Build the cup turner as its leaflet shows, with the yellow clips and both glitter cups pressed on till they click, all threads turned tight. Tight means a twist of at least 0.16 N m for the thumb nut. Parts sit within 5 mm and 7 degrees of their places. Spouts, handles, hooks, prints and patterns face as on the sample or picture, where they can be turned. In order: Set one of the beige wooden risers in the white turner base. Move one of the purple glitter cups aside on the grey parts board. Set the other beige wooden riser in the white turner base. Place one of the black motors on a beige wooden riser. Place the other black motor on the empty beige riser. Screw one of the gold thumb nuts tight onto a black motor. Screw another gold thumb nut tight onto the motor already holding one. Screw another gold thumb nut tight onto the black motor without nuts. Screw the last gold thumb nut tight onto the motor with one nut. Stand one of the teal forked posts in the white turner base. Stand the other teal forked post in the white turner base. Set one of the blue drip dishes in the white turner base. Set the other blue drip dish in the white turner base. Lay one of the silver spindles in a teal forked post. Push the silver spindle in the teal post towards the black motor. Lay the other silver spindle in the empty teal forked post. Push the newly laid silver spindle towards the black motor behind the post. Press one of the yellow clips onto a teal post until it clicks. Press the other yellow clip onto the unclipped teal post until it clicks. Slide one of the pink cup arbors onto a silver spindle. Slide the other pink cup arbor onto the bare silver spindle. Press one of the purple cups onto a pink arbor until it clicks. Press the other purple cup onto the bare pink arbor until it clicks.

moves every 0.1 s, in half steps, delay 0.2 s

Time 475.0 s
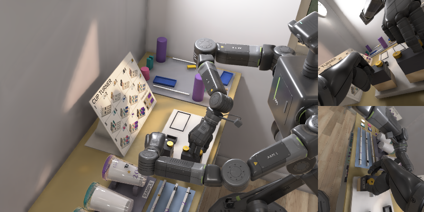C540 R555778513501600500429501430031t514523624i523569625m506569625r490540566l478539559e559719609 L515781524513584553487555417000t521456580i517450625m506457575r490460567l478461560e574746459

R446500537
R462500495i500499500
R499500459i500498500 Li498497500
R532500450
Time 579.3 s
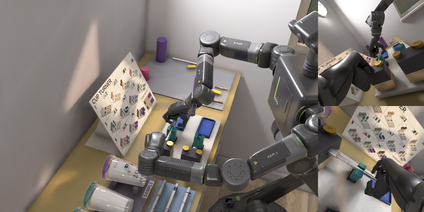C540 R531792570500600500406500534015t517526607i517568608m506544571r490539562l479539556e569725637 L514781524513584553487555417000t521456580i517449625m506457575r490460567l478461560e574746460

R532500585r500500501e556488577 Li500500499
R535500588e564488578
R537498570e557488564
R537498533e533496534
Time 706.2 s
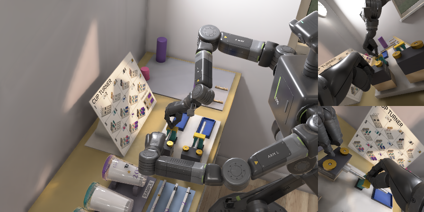C540 R527783558497600500406497535000t514547622i523546623m506547623r490541558l478541552e563711625 L515781524512584553487555417000t521456580i517449625m506457575r490460567l478461560e574746460

R494502501500500500500r500501499
Rr500502499 L504528501
hold
hold
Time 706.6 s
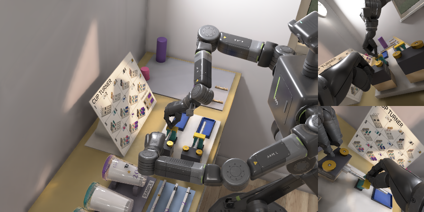C540 R526782558497600500406498535000t515548622i523547624m506547623r490542556l478542551e563712625 L514781525513584553487555417000t521456580i517449625m506457575r490460567l478461560e574746460

R500482500t505529483i495486493m499486491r500501499l500501499
R501460506t504524486i497490495m498489493r500501498
R499440533508494500500t501509494i500500499m499501499r500499501l500499501e516458530
R499438566515486499500t499478503i502520504m499518503r500499504l501498503e529448552 L504530501
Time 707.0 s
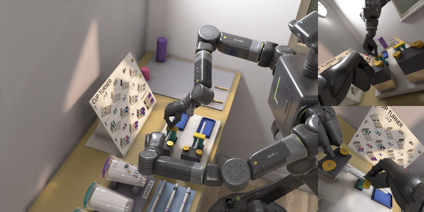C540 R526782558497600500406498535000t515548622i524547624m506547623r490543556l478542551e563711625 L514781525513584553487555417000t521456580i517449625m506457575r490460567l478461560e574746460

R499442592521482499500t498460502i500539503m500535503r500499508l501498506 Li500502499
R501448603525480498500t498456503i501537502m499533503r500498506l501498505 L504528501
R500452607525480498500t499472500i500521499m500524500r500499504
R498450606527480498500t500489499i498508498m499511499l500500502
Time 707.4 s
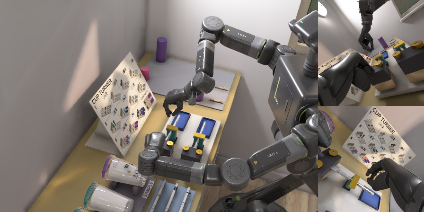C540 R526771569497600507404495528017t515532624i527565628m505564626r490542559l478541553e567703633 L514781524513584554487555417000t521456580i517449625m506457575r490460567l478461560e574745460

R492452605525480498500m500505499r500500502l500500502e562472570
R486454604525480498500i498502499
R478456604523480497500r500500502l500500502
R472456602523482499500t500500501i499500500
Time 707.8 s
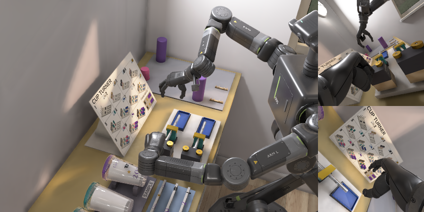C540 R526761589496597524401493513067t514505624i526587626m505588626r490541563l478540557e578698648 L514781525513584553487555417000t521456580i517449625m506457575r490460567l478461560e574745460

R464458604523482499500t500501501m501499500r500499501
R456462603523484499500i499499500r500499501l501499501e549498538
R448464599521484499500m501499499e539498527
R444466594519486498500e528498519
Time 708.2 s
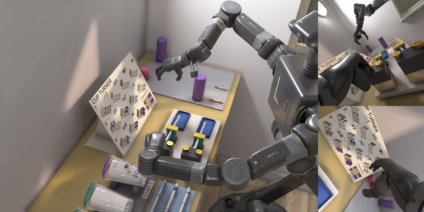C540 R521753610493593537400493500068t515505624i524588626m506588626r490541565l478540559e590697659 L514781525513584553487555417000t521456580i517449625m506457575r490460567l478461560e574746460

R438466592517486498500e523500516
R436468592516486500500
R436468592518486500500
R436468592518486500500
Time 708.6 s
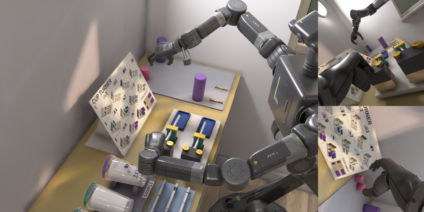C540 R511746629490588547401495489066t515506624i524587626m506587625r490540566l479539560e596696663 L514781525513584553487555417000t521456580i517450625m506457575r490460567l478461560e574746460

R436468590518486500500
R436472592516486500500e493496494
R436484590516486500500e486498491 Li500501499
R439504587516486500500e482504490 Li500501499
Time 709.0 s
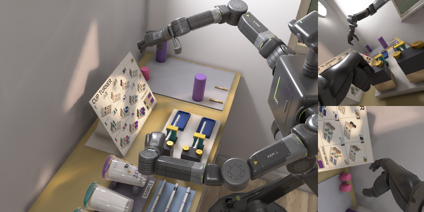C540 R498740647486582556402497480066t515506624i524587626m506587625r490540566l479539560e597697664 L514781525513584553487555417000t521456580i517450625m506457575r490460567l478461560e574746460

R451540569515488499500
R466572548510492500500 Li500501499
R482594523
R492598508
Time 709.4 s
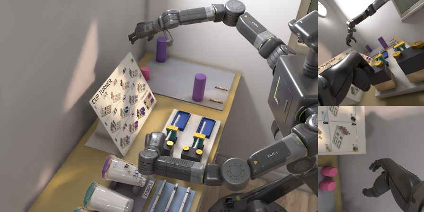C540 R487740664481576562404500472066t515506624i524587626m506587625r490540566l479539560e594697662 L514781525513584553487555417000t521456580i517450625m506457575r490460567l478461560e574746460

R498598500e488530497
R499600498
R499600496
R499600496 Li500500499
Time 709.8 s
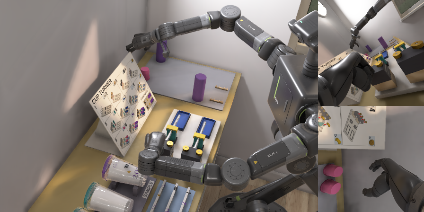C540 R485758667480575564405500470066t515506624i524587626m506587625r490540566l479539560e591704662 L514781525513584553487555417000t521456580i517450625m506457575r490460567l478461560e574746460

R499598496
R499594498
R500582498e481532485
R500564498e486528489
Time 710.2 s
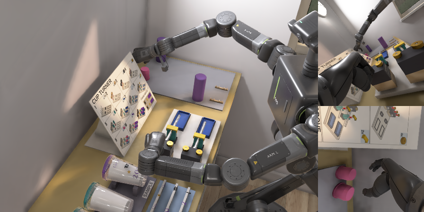C540 R485777667480575564405500470066t515506624i524587626m506587625r490540566l479539560e588712660 L514781525513584553487555417000t521456580i517450625m506457575r490460567l478461560e574746460

R500538498e492514492
Re497508497
hold
R499498498
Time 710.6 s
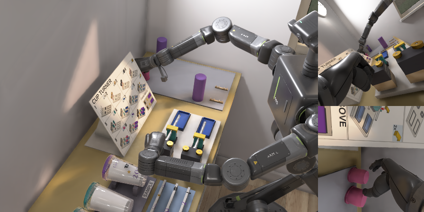C540 R485791667480575564405500470066t515506624i524587626m506587625r490540566l479539560e585717658 L514781525513584553487555417000t521456580i517449625m506457575r490460567l478461560e574746459

hold
R499504496
R499516496500498500500
R499528494
R497538495
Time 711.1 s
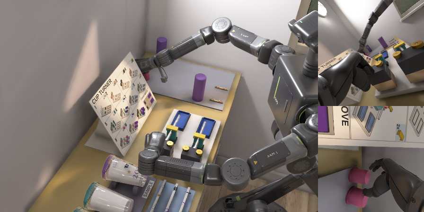C540 R485791667480575564405500470066t515506624i524587626m506587625r490540566l479539560e585717658 L514781525513584553487555417000t521456580i517449625m506457575r490460567l478461560e574746460

R499542496502500499500
R499538498
R500526498
hold
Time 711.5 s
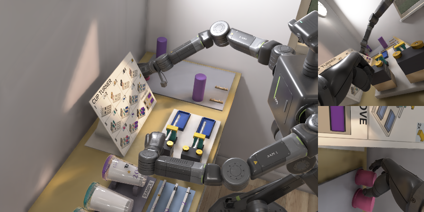C540 R485799667480574564405501469066t515506624i524587626m506587625r490540566l479539560e583721656 L514781525513584553487555417000t521456580i517449625m506457575r490460567l478461560e574746460

hold
R498500500
Rt500505500i500496500m500494501
Rt500511500i500490500m500489501 Li500500499
Rt500511500i500489500m500488500
